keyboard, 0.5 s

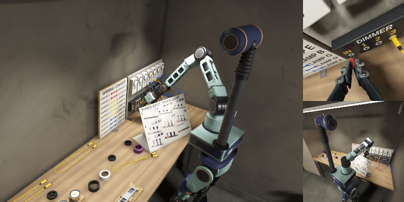R -10 928 1568, -64 76 14, 50 26 83, 11. Base. Camera 1036, 5 48 88, 99 -10 0

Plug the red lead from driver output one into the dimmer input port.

> a7 r1 w5 x10
